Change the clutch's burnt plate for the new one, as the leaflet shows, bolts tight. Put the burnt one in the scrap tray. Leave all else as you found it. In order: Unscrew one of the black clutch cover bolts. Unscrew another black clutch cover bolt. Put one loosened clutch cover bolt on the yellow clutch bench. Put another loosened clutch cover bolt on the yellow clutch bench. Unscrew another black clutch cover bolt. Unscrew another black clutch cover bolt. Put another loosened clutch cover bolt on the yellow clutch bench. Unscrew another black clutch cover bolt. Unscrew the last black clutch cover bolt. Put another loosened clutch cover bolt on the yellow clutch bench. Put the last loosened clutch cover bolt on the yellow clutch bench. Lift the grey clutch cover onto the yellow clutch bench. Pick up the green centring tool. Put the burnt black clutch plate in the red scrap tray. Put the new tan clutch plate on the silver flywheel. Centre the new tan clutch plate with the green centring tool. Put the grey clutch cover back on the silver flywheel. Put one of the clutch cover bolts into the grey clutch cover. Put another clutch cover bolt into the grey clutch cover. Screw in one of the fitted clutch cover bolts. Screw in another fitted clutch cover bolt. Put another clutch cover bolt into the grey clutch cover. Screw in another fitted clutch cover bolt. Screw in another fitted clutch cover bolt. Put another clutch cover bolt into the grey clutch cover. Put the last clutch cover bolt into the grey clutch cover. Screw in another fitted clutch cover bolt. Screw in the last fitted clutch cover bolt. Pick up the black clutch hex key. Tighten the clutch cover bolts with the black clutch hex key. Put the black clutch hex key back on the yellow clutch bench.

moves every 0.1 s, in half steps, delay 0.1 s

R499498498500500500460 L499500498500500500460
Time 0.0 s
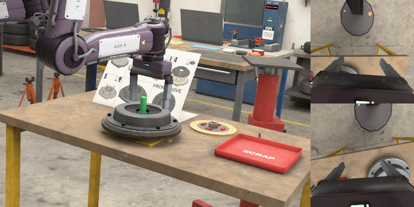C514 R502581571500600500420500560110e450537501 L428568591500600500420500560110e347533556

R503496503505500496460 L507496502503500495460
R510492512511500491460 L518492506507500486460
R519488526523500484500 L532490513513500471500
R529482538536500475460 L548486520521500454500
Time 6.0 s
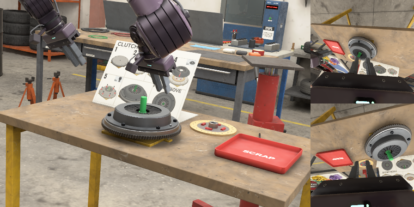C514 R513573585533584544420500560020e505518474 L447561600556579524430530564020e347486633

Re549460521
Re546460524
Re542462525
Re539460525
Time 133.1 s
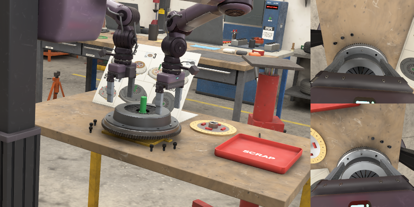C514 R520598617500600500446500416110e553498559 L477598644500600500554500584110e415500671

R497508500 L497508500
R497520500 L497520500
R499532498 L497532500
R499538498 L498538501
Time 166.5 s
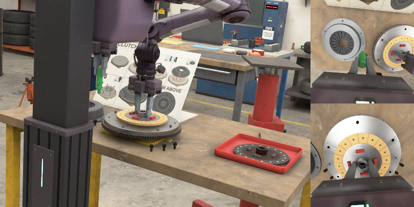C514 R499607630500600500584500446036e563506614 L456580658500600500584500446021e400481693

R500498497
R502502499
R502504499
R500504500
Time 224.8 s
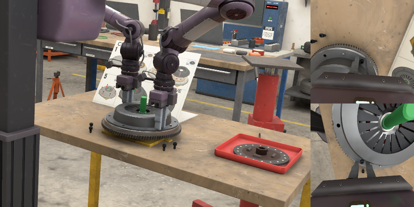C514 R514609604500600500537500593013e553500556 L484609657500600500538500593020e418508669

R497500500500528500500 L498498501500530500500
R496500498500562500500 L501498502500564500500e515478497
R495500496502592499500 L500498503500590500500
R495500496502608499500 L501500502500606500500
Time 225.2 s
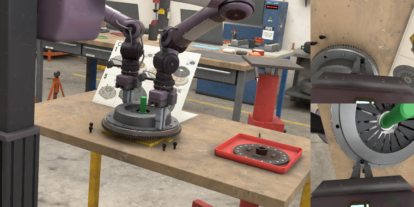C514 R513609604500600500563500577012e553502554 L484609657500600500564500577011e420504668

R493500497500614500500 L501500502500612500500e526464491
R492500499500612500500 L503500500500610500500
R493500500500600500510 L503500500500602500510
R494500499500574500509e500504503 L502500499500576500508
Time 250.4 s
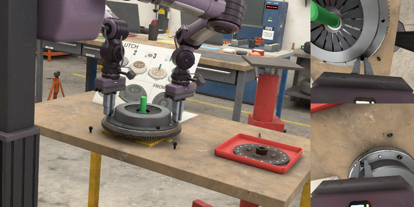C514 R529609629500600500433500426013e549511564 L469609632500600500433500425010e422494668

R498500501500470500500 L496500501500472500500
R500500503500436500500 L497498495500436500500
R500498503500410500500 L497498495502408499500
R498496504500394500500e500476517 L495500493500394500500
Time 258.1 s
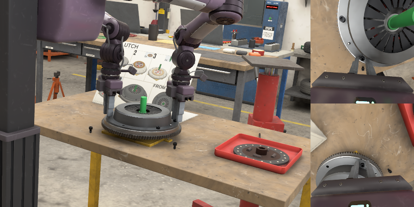C514 R529609631500600500554500416021e549505568 L468609631500600500554500416020e416506670

R497498500502494499500 L499500498500492500500
R498498497500528500500 L497500500500530500500
R498498494500564500500 L494500502502564499500
R498498494500590500500 L495500503502590499500e514466500
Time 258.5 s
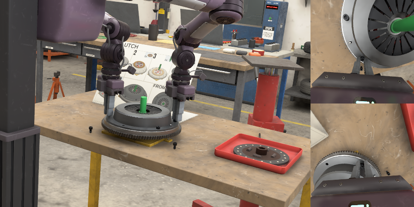C514 R529609631500600500550500414012e549505568 L469609631500600500550500413011e416507670

R497498492500606500500 L495500503500606500500
R497498492500612500500e498520494 L496500505500612500500
R495498493500608500500e498516494 L496500505500608500500
R494498495501600502510e498516494 L497500507500600500510
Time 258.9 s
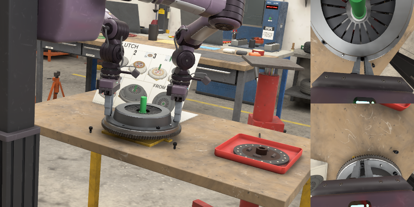C514 R529609629500600500472500404012e549509565 L469609632500600500472500404010e419499670

R495498496501574502508 L498500504500576500500
R494498499500548500500 L498500504503548500500
R496498501500524500500 L497500502503524500500
L497500502500506500500
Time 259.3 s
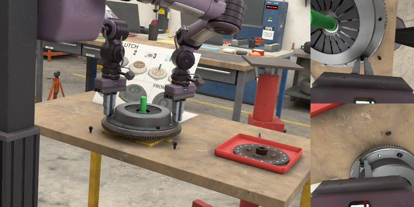C514 R529609628500600500429500429014e549511564 L469609632500600500429500430014e422494668

hold
hold
hold
hold
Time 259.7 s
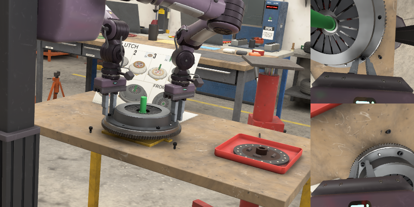C514 R529609629500600500429500430020e549512564 L469609633500600500429500430020e422493668

hold
hold
R497498500500484500500 L497498500500484500500
R500498500500462500500 L496498498500462500500
R500498503500436500500 L495498496500434500500
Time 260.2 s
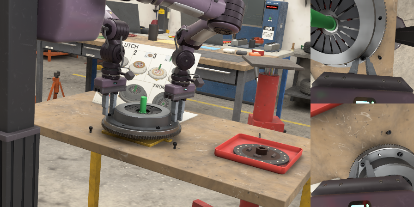C514 R529609629500600500432500426020e549511564 L469609633500600500432500427020e422494668

R498498504500410500500 L497500495500410500500
R498498504500394497500e498480518 L497500495500396500500
R498498504500388497500 L497500495502390499500
R496498505500392500500 L498498494502392499500
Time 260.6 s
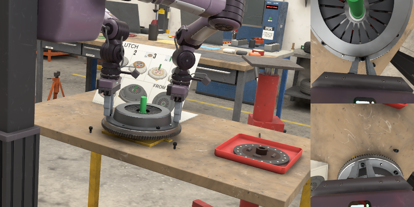C514 R529609630500600500490500401020e549508566 L468609632500600499489499401020e418500670

R495498503500402500480 L498498494500400500480e490528500
R497498502500426500500 L499500496500424500500
R498498501500454500500 L499500498500454500500
R497498500500492500500 L499498498500494500500
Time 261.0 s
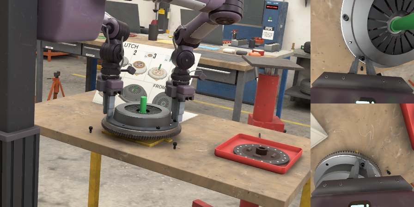C514 R529609631500600500561500421016e549505569 L469609631500600500562500421013e415508670

R498498497500528500500e497500507 L497498502500530500500
R499498496500564500500 L495498503500564500500
R498498494500592500500 L496498505500590500500
R497498492500606500500 L496498505502606499500
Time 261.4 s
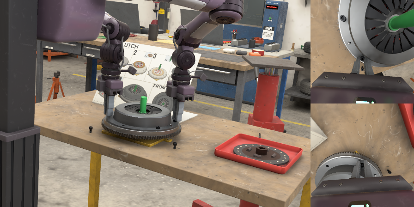C514 R529609630500600500543500410011e549505568 L468609631500600500543500410012e416505670

R497498492500610500500 L497498507502612499500e521460495
R495498493500608500500 L499498506500610500500
R494498495500600500510 L499498506500600500510
R495498496500574500500 L498498504502576499508
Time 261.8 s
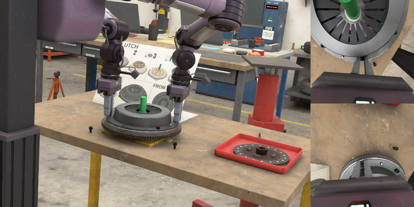C514 R529609629500600500454500411011e549511564 L468609632500600499454499411012e421496669

R494498499500546500500e498504504 L500498503502546499500
R496498501500508500500 L498498501500506500500
R498498501500470500500 L497498500500470500500
R501498502500436500500 L495500496500436500500
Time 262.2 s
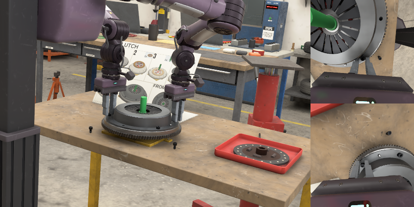C514 R529609629500600500432500426021e549511564 L469609633500600500433500426020e422494669

R500498503500410500500 L495500496500410500500
R498498504500394500500e498480518 L495498493500394500500
R498498504500388500500 L497498492502388499500
R497498507500392500500 L498500494502392499500e488530501
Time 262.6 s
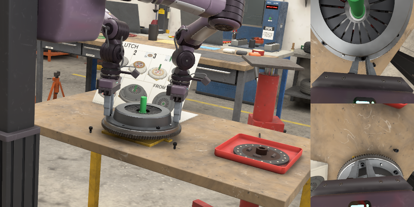C514 R529609629500600500490500401021e549508566 L468609632500600499490499401020e418501670

R496498505500400500480 L499500496500400500480
R497498502502424499500 L499500496500426500500
R497498500502454499500 L498500497500456500500
R496498498500494500500 L499498498500492500500
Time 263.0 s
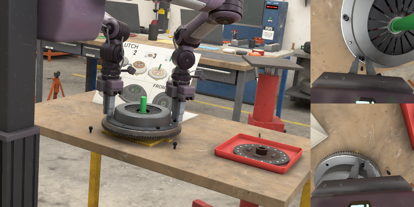C514 R529609631500600500562500421013e549504568 L468609631500600500561500421016e415508670

R498498497500530500500 L497498502500528500500
R499498496500564500500 L495498503500564500500
R498498494500590500500e499514496 L496498505502592499500
R498498494500606500500 L496498505502608499500
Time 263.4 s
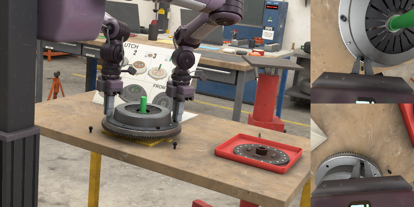C514 R529609630500600500534500406012e549507567 L468609631500600500535500406012e417504670

R497498492500612500500 L497498507500614500500e519460496
R495498493500608500500 L499498506500610500500
R497498495500600500510 L499498506502600499510
R497498495500574500509 L498498504502574499508
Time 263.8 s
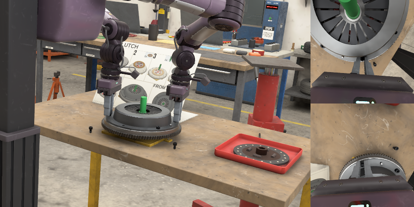C514 R529609629500600500462500407011e549510565 L468609632500600499462499407012e420498669

R496498498500546500500 L500498503500546500500
R497498500500508500500 L498498501500508500500
R498498501500472500500 L496498498500472500500
R498498501500436500500e500484514 L495498496500436500500
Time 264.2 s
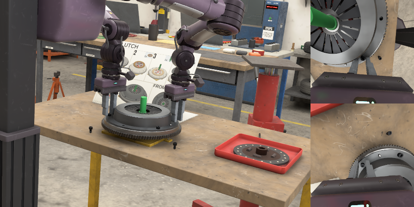C514 R529609629500600500433500426020e549512563 L469609633500600500433500426020e422495669

R500498503500408500500 L495500496500410500500e485528506
R499498506500394500500 L495500493500396500500
R499498506500390500500 L498498494502388499500
R495498503500392500500 L498500494502392499500
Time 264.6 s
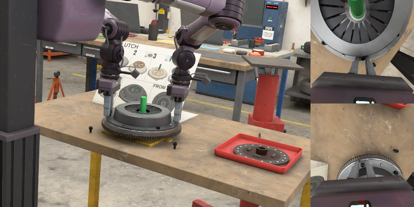C514 R529609630500600500490500401020e549508566 L468609632500600499489499401020e418500670

R495498503502400499480 L499500496500400500480
R495498503500426500500 L499498496500424500500
R496498501500456500500 L498498497500456500500
R497498500500492500500 L496500498500494500500e504496499
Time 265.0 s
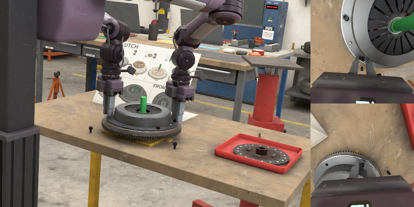C514 R529609631500600500561500421020e549505569 L469609631500600500561500421014e415508670

R500498497500528500500e500500500 L496500501501528502500
R499498496500564500500 L495500503501564502500
R498498494500590500500 L495500503500592500500
R498498494500606500500 L496500505500608500500
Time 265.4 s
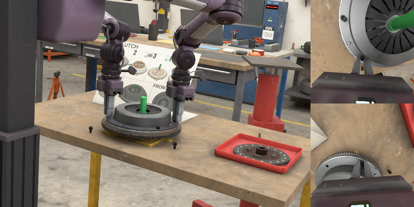C514 R529609630500600500543500410011e549505568 L469609631500600500544500410011e417505670

R497498492500614500500 L496500505500614500500
R493498493500612500500e498516494 L497500507500612500500
R489498495500600500510 L499500506502602499510
R489498498501574502509 L498500504502576499509
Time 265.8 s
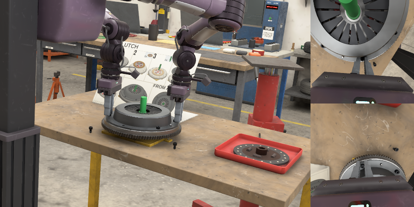C514 R530609629501600500462500407011e549510564 L469609632500600500462500407011e420498669

R488498504500548503500 L498500504500548500500
R491498504498524501500 L497500502500524500500
R497498500500508500500
hold
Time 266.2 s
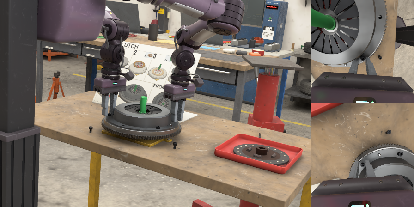C514 R529609629500600499428500430020e549512564 L468609633500600500429500430021e422494668

hold
hold
hold
R497484500 L497480500
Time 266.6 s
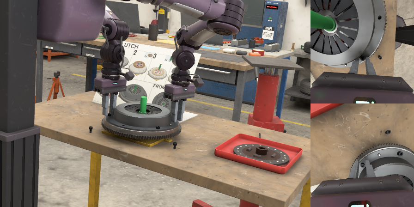C514 R529609629500600500428500430020e549512564 L469609633500600500429500430020e422494668

R498466497 L496460498500498500500
R497440490e511464492 L490442493500486500500e486464508
R496428473e515440487 L480434485500470500500e477464509
R497446441500504500500e520446456 L466452473500452500500e475484513
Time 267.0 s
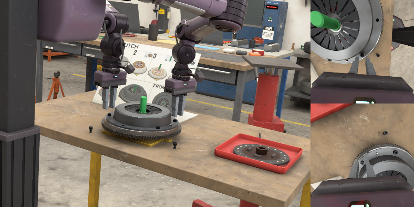C514 R529600627500600500428500430020e551504561 L468600632500600500434500425020e419487670

R497476409500506500500e518472428 L453478465500440500500e477508512
R496494395500506500500 L452496460500434500500e478524511
R498502398500506500500 L454510464500432500500e486530508
R497528414498506501500 L463530472500434500500
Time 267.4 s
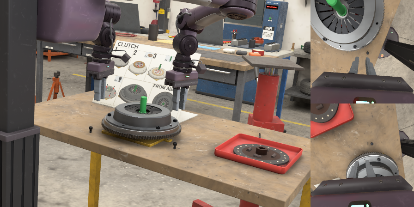C514 R528595610500600501426501433020e554500546 L459595625500600500469500405020e415490672

R498556435 L474550481500438500500
R497574465498502501500 L484566492500450500500
R499572491500502500500 L493568497500468500500
R499552498 L497554500500484500500
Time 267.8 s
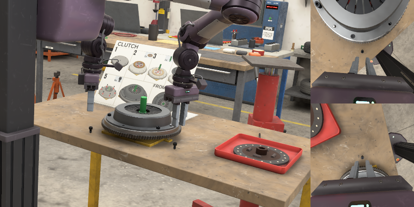C514 R528608596500600500424500435020e553504536 L454607621500600500517500401020e414503671

R497528500 L497534500
R497512500 L496514498
hold
L499500498
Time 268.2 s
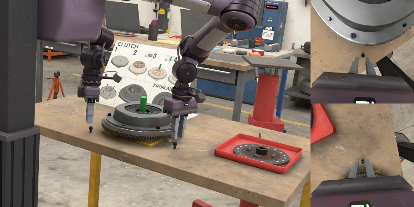C514 R528614596500600500424500436020e553506537 L454614621500600500521500402020e415506671

hold
hold
R497508500 L497510500
R497518500 L497520500
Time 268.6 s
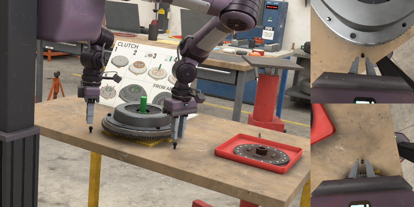C514 R528614596500600500424500436020e553506538 L454614621500600500521500402020e415507671

R497524500 L497524500
R499522498 L500522500499500498500
R498512497 L499512498
R497502500
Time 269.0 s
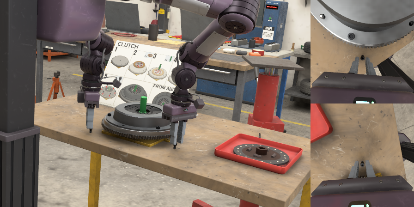C514 R528619596500600500424500435020e553508539 L454619621500600500521500402020e415509670

hold
R497498500499500498480 L497500500500500500480
hold
hold
